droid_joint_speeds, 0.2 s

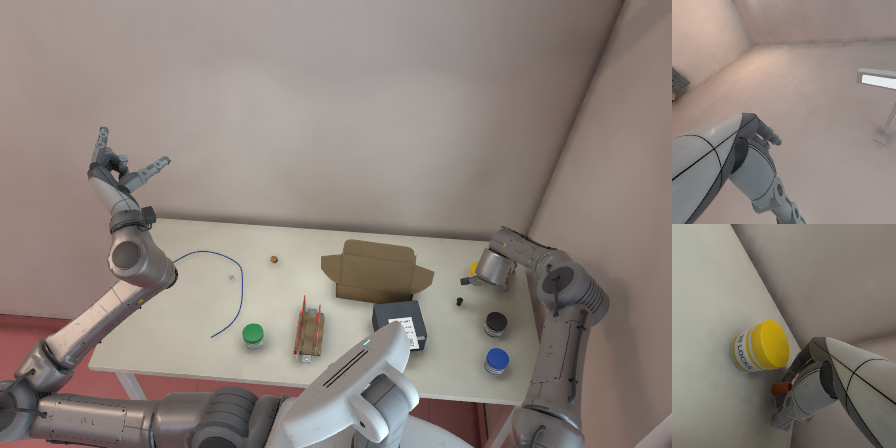R joints 91 31 -124 55 -112 40 -125, 813 -244 792, 7 -46 -88, 99 12 2, 4, tips 17 36 122, 18 67 123, 7 47 78, -11 44 70. L joints -26 78 50 140 3 -70 148, 435 562 1391, 100 1 10, 5 -94 -35, 73, tips 9 10 133, 16 -111 135, 7 -47 81, -11 -43 71. Torso joints 682. Base. Camera -240 -11 2061, 65 17 -74, 27 -96 2

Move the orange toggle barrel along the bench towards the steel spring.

[0.00, 0.00, 0.00, 0.00, 0.00, 0.00, 0.00, 1.00, 0.003, 0.017, -0.002, 0.002, -0.007, -0.001, 0.000, 0.000, -0.010, 0.000, 0.000, -0.007, 0.00, 0.00, 0.00, 0.00, 0.00, 0.00, 0.00, 0.30, 0.000, 0.000, 0.000, 0.000, 0.000, 0.000, 0.000, 0.000, 0.000, 0.000, 0.000, 0.000, 0.000, 0.000, 0.000, 0.00]
